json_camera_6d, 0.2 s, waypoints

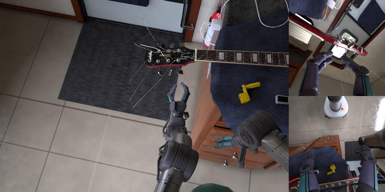R 239 135 841, 0 38 93, -98 -19 8, 83, tips 0 -50 96, 8 49 97, -8 49 97. L 117 -32 1092, 9 -92 38, -86 12 50, 16, tips 0 14 96, 8 -13 97, -8 -13 97. Camera 1961, 0 -38 -93
{"right": {"position": [0.239, 0.135, 0.841], "rotation": [-0.209, 0.906, -0.368, -0.978, -0.193, 0.083], "gripper": 0.083, "thumb": [0.000, -0.050, 0.096], "index": [0.008, 0.049, 0.097], "middle": [-0.008, 0.049, 0.097]}, "left": {"position": [0.117, -0.032, 1.092], "rotation": [0.502, 0.372, 0.781, -0.860, 0.116, 0.497], "gripper": 0.016, "thumb": [0.000, 0.014, 0.096], "index": [0.008, -0.013, 0.097], "middle": [-0.008, -0.013, 0.097]}}

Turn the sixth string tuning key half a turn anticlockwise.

{"right": {"position": [0.240, 0.142, 0.857], "rotation": [-0.210, 0.906, -0.367, -0.978, -0.193, 0.083], "gripper": 0.083, "thumb": [0.000, -0.050, 0.096], "index": [0.008, 0.049, 0.097], "middle": [-0.008, 0.049, 0.097]}, "left": {"position": [0.117, -0.025, 1.109], "rotation": [0.502, 0.372, 0.781, -0.860, 0.116, 0.497], "gripper": 0.016, "thumb": [0.000, 0.014, 0.096], "index": [0.008, -0.013, 0.097], "middle": [-0.008, -0.013, 0.097]}}
